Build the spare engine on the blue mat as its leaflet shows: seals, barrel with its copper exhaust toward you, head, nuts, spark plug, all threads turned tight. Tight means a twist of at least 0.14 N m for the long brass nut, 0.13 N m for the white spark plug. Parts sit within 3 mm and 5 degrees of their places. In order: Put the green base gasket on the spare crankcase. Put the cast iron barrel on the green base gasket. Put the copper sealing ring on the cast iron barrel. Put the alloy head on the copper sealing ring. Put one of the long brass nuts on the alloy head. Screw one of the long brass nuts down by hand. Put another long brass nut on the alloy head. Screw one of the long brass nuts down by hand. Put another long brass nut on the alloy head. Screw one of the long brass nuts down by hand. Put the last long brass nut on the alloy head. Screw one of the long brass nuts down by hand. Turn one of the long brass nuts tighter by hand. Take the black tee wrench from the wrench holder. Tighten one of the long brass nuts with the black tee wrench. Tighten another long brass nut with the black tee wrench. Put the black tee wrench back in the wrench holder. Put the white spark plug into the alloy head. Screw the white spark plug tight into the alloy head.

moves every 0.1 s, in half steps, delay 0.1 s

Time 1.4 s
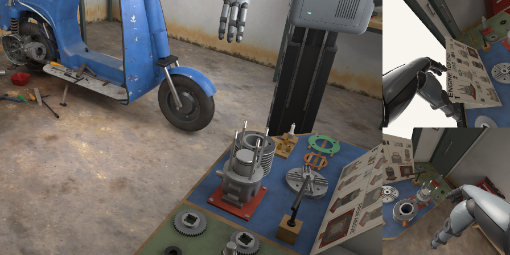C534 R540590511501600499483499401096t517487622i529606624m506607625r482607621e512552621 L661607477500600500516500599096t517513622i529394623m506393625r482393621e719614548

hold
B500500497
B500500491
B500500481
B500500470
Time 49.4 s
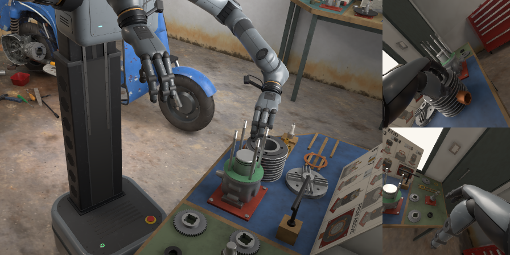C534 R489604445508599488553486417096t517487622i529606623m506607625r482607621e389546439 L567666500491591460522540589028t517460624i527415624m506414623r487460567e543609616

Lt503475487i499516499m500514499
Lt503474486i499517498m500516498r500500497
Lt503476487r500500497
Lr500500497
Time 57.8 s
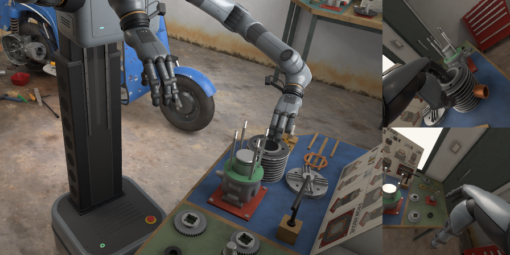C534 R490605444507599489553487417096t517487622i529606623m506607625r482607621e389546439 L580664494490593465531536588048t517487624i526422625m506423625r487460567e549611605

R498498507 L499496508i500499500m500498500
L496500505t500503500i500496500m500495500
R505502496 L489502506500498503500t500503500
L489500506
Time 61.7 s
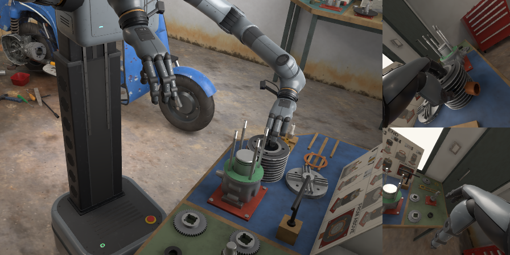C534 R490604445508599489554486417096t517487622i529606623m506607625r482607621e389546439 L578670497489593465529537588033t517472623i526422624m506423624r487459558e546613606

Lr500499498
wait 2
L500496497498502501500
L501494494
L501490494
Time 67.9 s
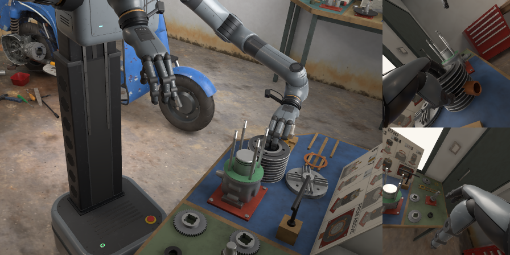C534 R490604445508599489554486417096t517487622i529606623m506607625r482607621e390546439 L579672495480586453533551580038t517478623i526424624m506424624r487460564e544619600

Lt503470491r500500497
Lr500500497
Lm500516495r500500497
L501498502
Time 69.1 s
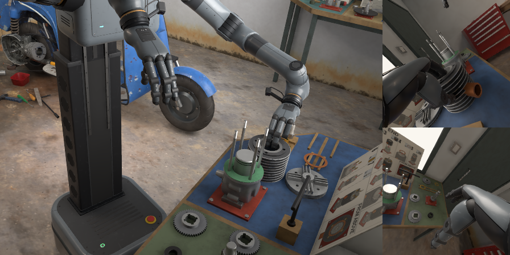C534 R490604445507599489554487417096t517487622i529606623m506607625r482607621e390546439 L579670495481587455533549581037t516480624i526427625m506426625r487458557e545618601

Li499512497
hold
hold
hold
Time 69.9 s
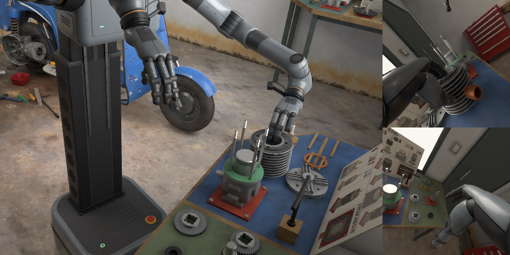C534 R490604444507599489554487417096t517487622i529606623m506607625r482607621e390546439 L580662495481587454532550581037t515481624i526427624m506427625r486457556e545615604

L498414507492488503500e506470535
L496412505494488502500
L496414505495488504500
L496414505492486503500
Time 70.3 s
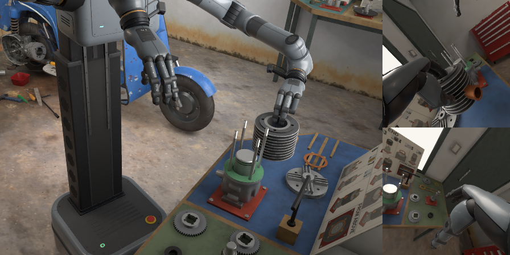C534 R490604445507599489554487417096t517487622i529606623m506607625r482607621e390546439 L580646496484586452524550583037t515481624i526427624m506427625r486457556e547607612

L498414507492486503500
L498414507494488502500e505460526
L496414505494488502500e505454526
L495414504492486503500
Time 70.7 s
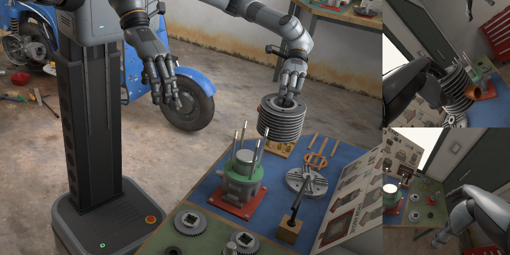C534 R490605445507599489554487417096t517487622i529606623m506607625r482607621e390546439 L580630496488586451515551585037t515481624i526427624m506427625r486457556e548597618

L493412500492484503500
L489414496494484502500
L482416489494484502500
L475424484492482503500e504412509
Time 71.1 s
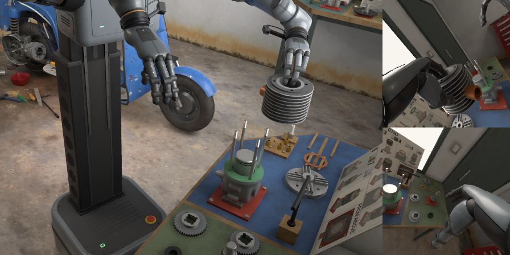C534 R490604445507599489554487417096t517487622i529606623m506607625r482607621e390546439 L578614495492586449504551586037t515481624i526427624m506427625r486457556e549584622

L473440480491484502500e505412504
L476456481493488500500e500426497
L480464483493490500500e498428491
L481466482492490499500e495416484
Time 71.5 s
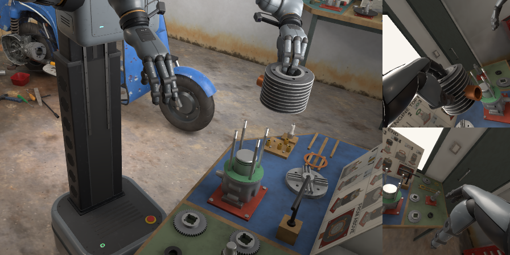C534 R490605444507599489554487417096t517487622i529606623m506607625r482607621e390546439 L573606491496586449494551586037t515481624i526427624m506427625r486457556e550562621

L472470479493492500500
L464470475491494502500e510566503
L468476477491490502500e510594500
L471474474490488500500e510606490
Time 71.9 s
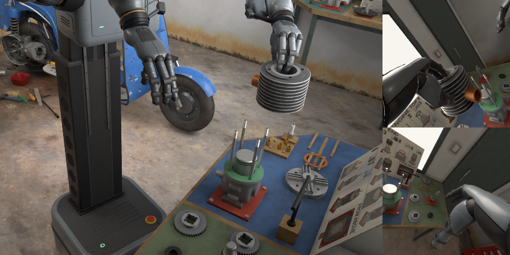C534 R490604444507599489554487417096t517487622i529606623m506607625r482607621e390546439 L567603486499586449488551585037t515481624i526427624m506427625r486457556e552569620

L462478466490488500500e509632468
L449484456492488499500e507638450
L441488452492486499500e502620433
L438492451492488499500e497600430
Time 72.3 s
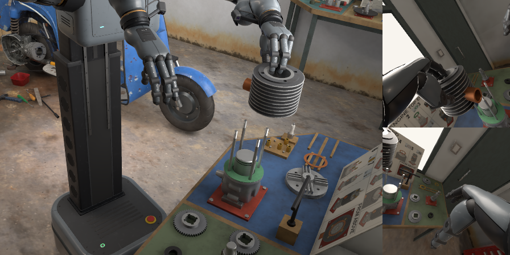C534 R490604444507599489554486417096t517487622i529606623m506607625r482607621e390546439 L558603476503585448478552583037t515481624i526427625m506427625r486457556e554595610

L443494458492490499500e494578435
L451494464492490499500e493560440
L463492478
L476490488493496498500
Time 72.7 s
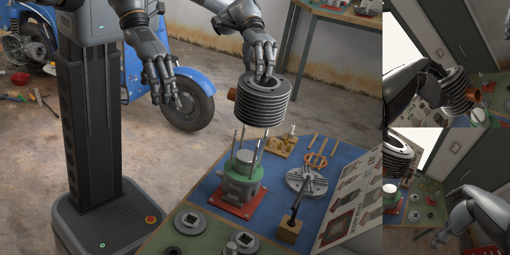C534 R490605444507599489554487417096t517487622i529606623m506607625r482607621e390546439 L549605467506585447472552581037t515481624i526427625m506427625r486457556e554608596

L486486498
L494484505492500496500
hold
hold
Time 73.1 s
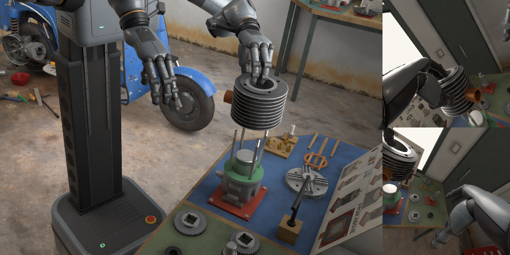C534 R490605444507599489554487417096t517487622i529606623m506607625r482607621e390546439 L548605466507584447472553580037t515481624i526427625m506427625r486457556e553609595

hold
L495486504492500496500
L495488504
L496490505
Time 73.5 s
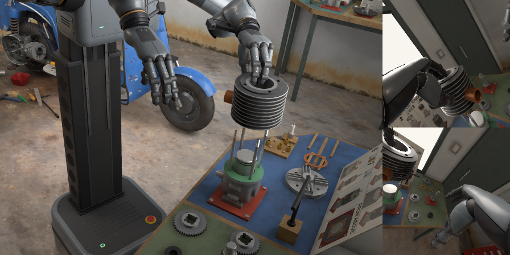C534 R490605444507599489554487417096t517487622i529606623m506607625r482607621e390546439 L548605466508584446472554579037t515481624i526427625m506427625r486457556e553610595

L496494505
L497496502492500499500
L496496501
L496496501493502500500
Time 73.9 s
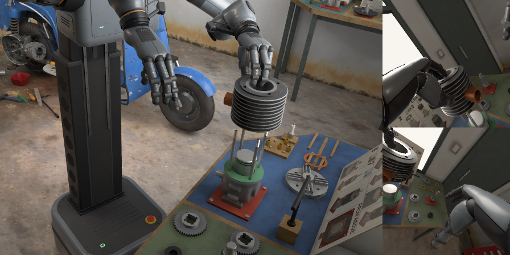C534 R490605444507599489554487417096t517487622i529606623m506607625r482607621e390546439 L548607465507583445472554579037t515481624i526427625m506427625r486457556e552611595

L497496502493502500500
L497498502492500499500
L497496502492500499500
L497496502492500499500
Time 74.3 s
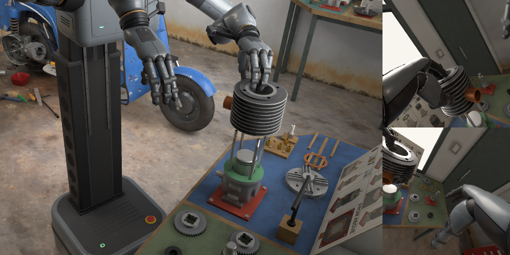C534 R490605444507599489554487417096t517487622i529606623m506607625r482607621e390546439 L548609465506583444471555579037t515481624i526427625m506427625r486457556e551613595

L494496502492500499500
L494498502493500500500
L497498502
L498496504
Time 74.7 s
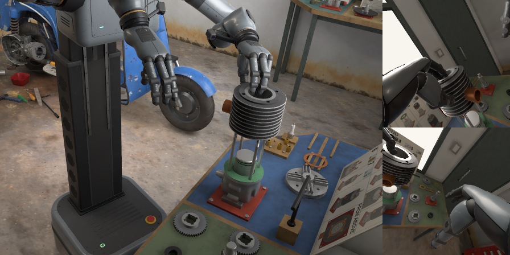C534 R490605444507599489554487417096t517487622i529606623m506607625r482607621e390546439 L548612464505582443471555578037t515481624i526427625m506427625r486457556e550615595

L496496505493500498500
L495498506
L495500506
L496502505
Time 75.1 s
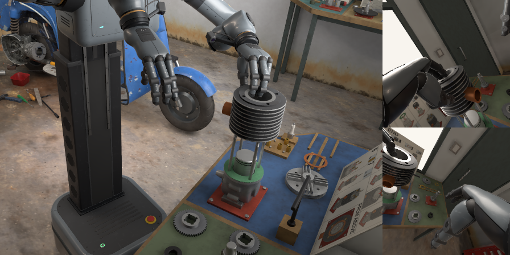C534 R490604444507599489554486417096t517487622i529606623m506607625r482607621e390546439 L548613464505582442471556577037t515480623i526426625m506427625r486457556e548616596

L498488504
L498486504
hold
hold
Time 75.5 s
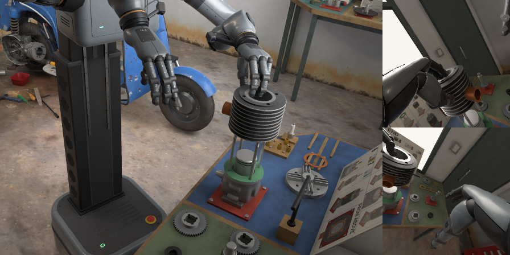C534 R490605444507599489554487417096t517487622i529606623m506607625r482607621e390546439 L548613464504582443470556578037t515480623i526426625m506427625r486457556e549616596

hold
hold
L497480502
L498474504
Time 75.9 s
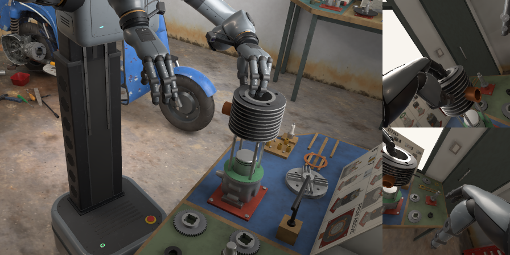C534 R490605444507599489554487417096t517487622i529606623m506607625r482607621e390546439 L548613464504582443470555578037t515480623i526426625m506427625r486457556e549616595

L496470505
L495470506
hold
hold
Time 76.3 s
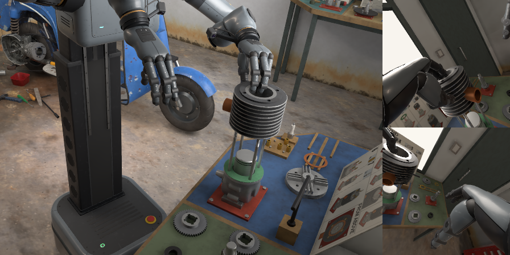C534 R490605444507599489554487417096t517487622i529606623m506607625r482607621e390546439 L548610464505582443471555578037t515480623i526426625m506427625r486457556e550614595

hold
hold
hold
L495484506
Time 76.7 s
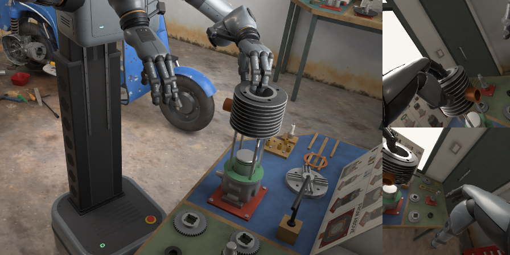C534 R490605444507599489554487417096t517487622i529606623m506607625r482607621e390546439 L548610464505582443470555578037t515480623i526426625m506427625r486457556e550614595

L493482508
hold
hold
hold
L496488505493502498500
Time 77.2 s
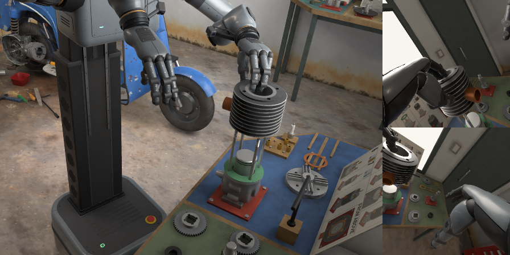C534 R490605444507599489554487417096t517487622i529606623m506607625r482607621e390546439 L548609464505582443470555578037t515480623i526426625m506427625r486457556e550614595

L496490505
L496494505493500500500
L498496504
L498498504494502499500
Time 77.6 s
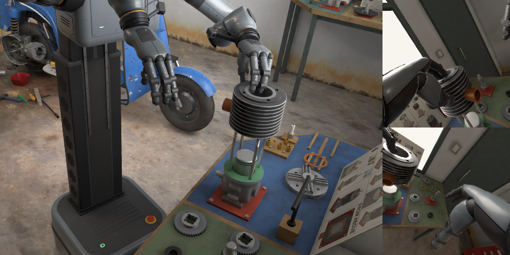C534 R490605444507599489554487417096t517487622i529606623m506607625r482607621e390546439 L548611464503582443470556578037t515480623i526426625m506427625r486457556e550615595

L496496505494502499500
L496496505
L496496505
L496496505
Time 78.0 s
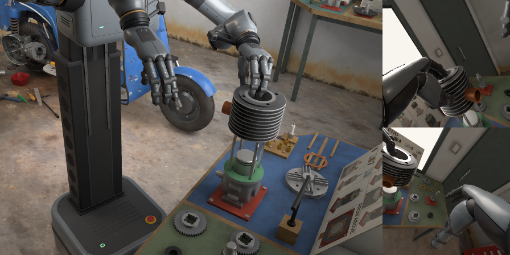C534 R490605444507599489554487417096t517487622i529606623m506607625r482607621e390546439 L548613464502582443470555578037t515480623i526426625m506427625r486457556e549615596

L496498505
L498500504
L497502502
L497496502
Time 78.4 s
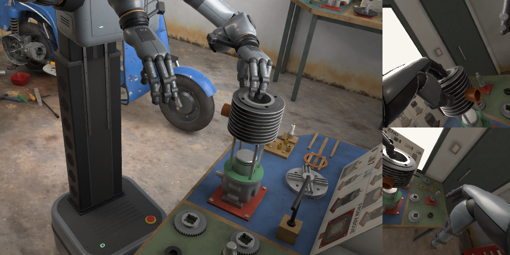C534 R490605444507599489554487417096t517487622i529606623m506607625r482607621e390546439 L548615464502582443470555578038t515481623i526426625m506427625r486457556e548616596

hold
hold
hold
hold
L496498505
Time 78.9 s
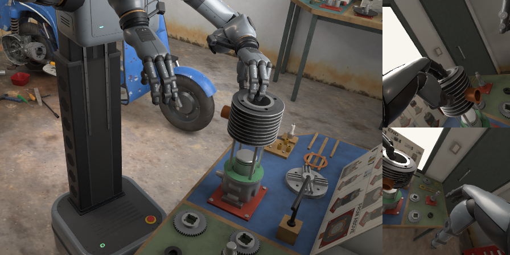C534 R490605444507599489554487417096t517487622i529606623m506607625r482607621e390546439 L548616464502582443471555578037t515481623i526426625m506427625r486457556e548616596

L496512505
L497524502
L497530502
L498532504
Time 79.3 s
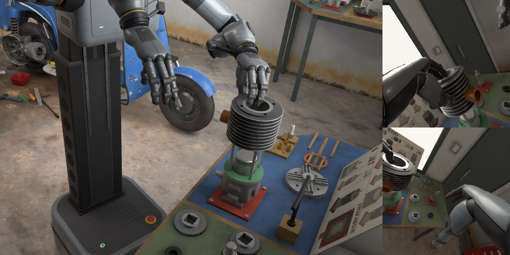C534 R490604444507599489554487417096t517487622i529606623m506607625r482607621e390546439 L548621464502582443471555578037t515481623i526427625m506427625r486457556e545620598

L497534502
L497532502
L497534502
L498534501
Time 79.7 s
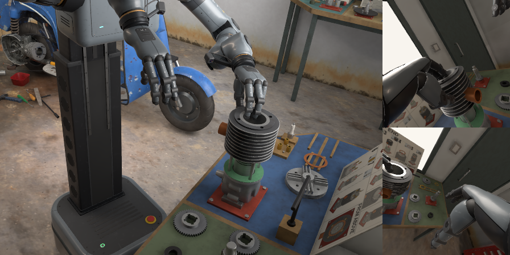C534 R490604445507599489554486417096t517487622i529606623m506607625r482607621e390546439 L548631464502582443471555578037t515481623i526427624m506427625r486457556e540624599

L498530501
L498524501
L498512501
L498500501
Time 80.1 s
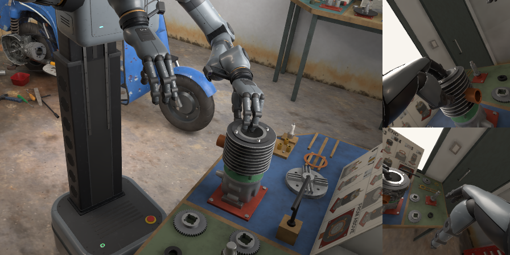C534 R490604445507599489554486417096t517487622i529606623m506607625r482607621e390546439 L548640464502582443471555578037t515482624i526427624m506428625r486457556e536627599

hold
hold
hold
L498488501
L498494501496498498500
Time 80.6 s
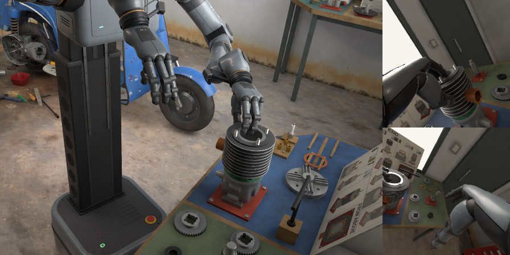C534 R490604445507599489554486417096t517487622i529606623m506607625r482607621e390546439 L548641464502582443471555578037t515482624i526427624m506428625r486457556e536628599

L498498501
L498500501e498500494
L498498501e499500498
L498498501e491506494
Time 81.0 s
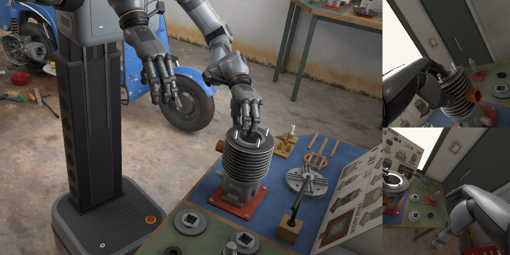C534 R490604445507599489554486417096t517487622i529606623m506607625r482607621e390546439 L548643464503582443470555578037t515482624i526428624m506428625r486457556e536628599

L500500500e489508496
L498500501e488508494
L498500501e488510497
L498496501t503467490i499514496m500515494
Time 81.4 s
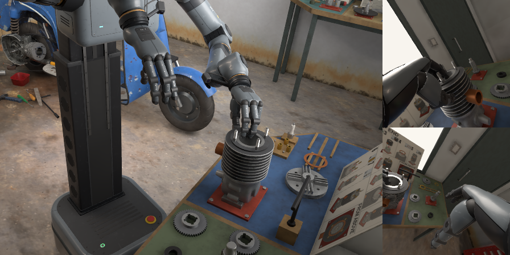C534 R489604445508599488554486417096t517487622i529606623m506607625r482607621e390546439 L546641465503581442471556577023t519471621i525433623m506431623r486457556e536628600

Lt501475492i499509498m500512496
Li500505499m500514495
R507508482 L509538476t500492498i500502500m500512496
Lt501493498i500504499m500509498
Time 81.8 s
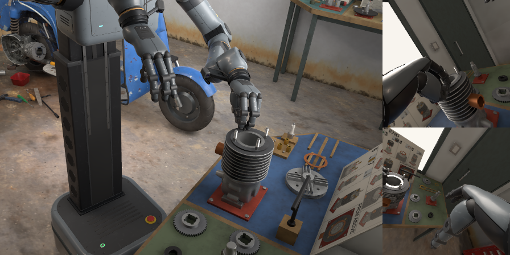C534 R490604445508599489554486417096t517487622i529606623m506607625r482607621e390546439 L547639465504580440472558576000t518454617i525441622m506441620r486457556e535628601

Lt501495500i500503500m500504500r500500501
L503542488509498506500t500498500i500502500m500502500
R505502494 L505540486t500503502i500500501m500500501r500501503
L505536486t499511505i500498501m500497502r500502506
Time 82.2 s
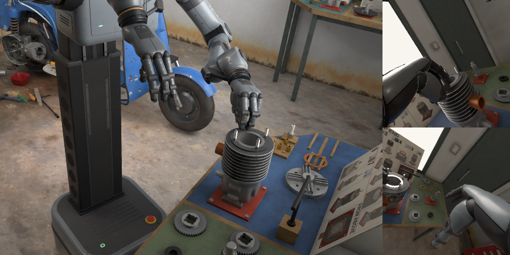C534 R489604446508599488554486417096t517487622i529606623m506607625r482607621e390546439 L547639465504581441471557577000t518453617i525439623m506441622r486457557e536628599

L505530486t499522506i501491502m500489503r500501507
L505528486t498519506i500495501m500494502r500501506
L504528489t497523505i501491501m500490501r500501505
L505526494t497517504i500498500m500498500
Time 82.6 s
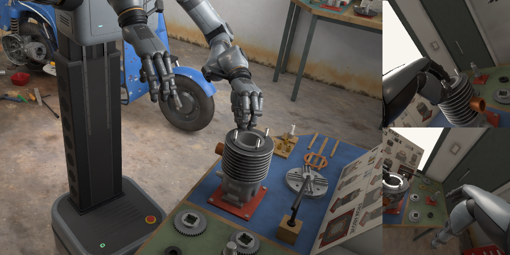C534 R489604446508599488554486417096t517487622i529606623m506607625r482607621e389546439 L547637464504581441471557577014t519462620i525432625m506432624r487459565e537627599

L505520494t498521504i501494500m500494500
L505508496t498516504i500499500m500499500
L504488499t498519503i501494500m500494500
R503500498 L504470499t498511502i500499500m500499500
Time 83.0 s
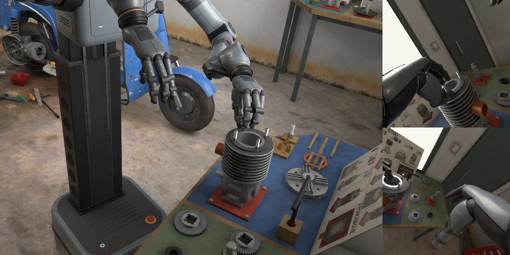C534 R489604445508599489554486417096t517487622i529606623m506607625r482607621e389546439 L548634463503582442470556578033t518476623i526427625m506427625r487460567e540625598

L504456499t499510501i501494500m500494500
R501500502 L501452502t500501500i500499500m500499500
L500464503t500505500i501494500m500494500
L500478500t500505500i501494500m500494500
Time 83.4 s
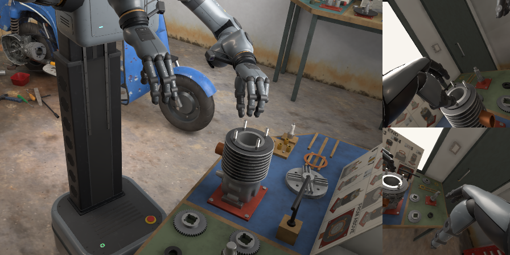C534 R490604445508599489554486417096t517487622i529606623m506607625r482607621e390546439 L548624463503582443470555578045t517484624i526423625m506423625r487460567e544621596

L500490500
hold
R497500500 L499502498
hold
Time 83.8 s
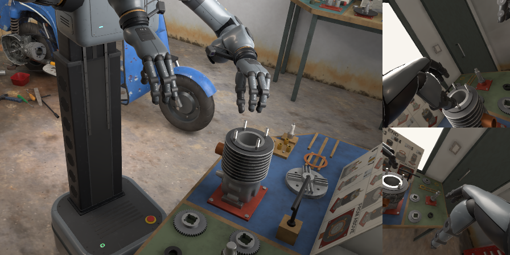C534 R490604445508599489554486417096t517487622i529606623m506607625r482607621e390546439 L548623463503582443469555578055t516489624i527418625m506417625r487460567e545620596

L500498500t500501500i500499500m500499500
L501490502
L504480502503498500500t500502500i500498500m500498500
L511482504508494501500m500499500e521476494
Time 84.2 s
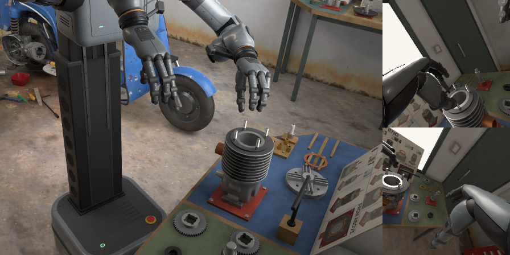C534 R490604445508599489554486417096t517487622i529606623m506607625r482607621e389546439 L549621463503583444469554578057t516490624i527417625m506416625r487460567e546619596

L517490510510494503500t500502500i500498500m500498500
L535510516510494503500
L550534523512492503500t500503500i500498500m500497500
L567552532515490504500i500498500
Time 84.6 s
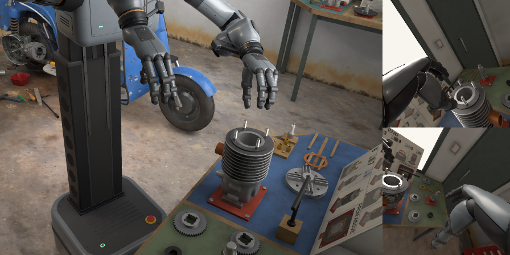C534 R489604445508599489554486417096t517487622i529606623m506607625r482607621e389546439 L556623467504587451463547580061t516492624i527415625m506414625r487460567e549614598

L579564538516488505500t501503500i500497500m500498500
L584570539518486507500m500498500
L584570539518486507500t500503500i500497500m500497500
L584568539518486504500m500497500
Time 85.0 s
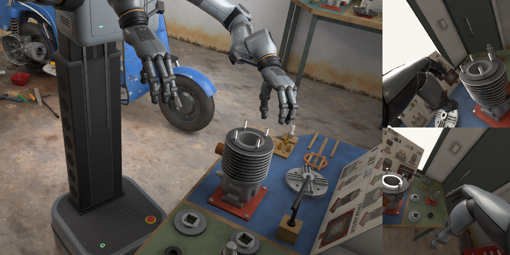C534 R490604445508599489554486417096t517487622i529606623m506607625r482607621e389546439 L574638476504593463454534582067t517495624i527412625m506411625r487460567e550610603

L584568539518486504500t500503500i500497500m500497500
L584568539519488506500t500503500i500497500m500497500e513480498
L584570539518488507500t500503500i500497500e514482492
L586570541518486507500t500503500i500497500m500497500
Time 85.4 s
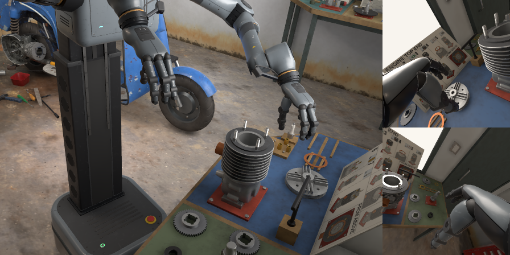C534 R489604445508599489554486417096t517487622i529606623m506607625r482607621e389546439 L593654485502597477444521580074t517498624i528408625m506408625r487460567e553606602

L584568539518486504500t500503500i500497500m500497500
L580564537518488504500
L574560535516488505500t500502500i500498500m500498500
L562550529512490503500
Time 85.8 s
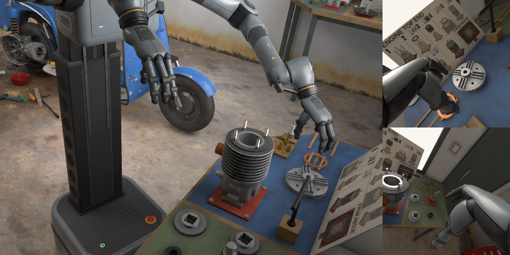C534 R490604445508599489554486417096t517487622i529606623m506607625r482607621e389546439 L611668494499599490436507576080t517502624i528405625m506405625r487460567e555606596

L548540521511492502500t500501500
L534526515508494501500m500499500
L519514508
L508506504502498499500
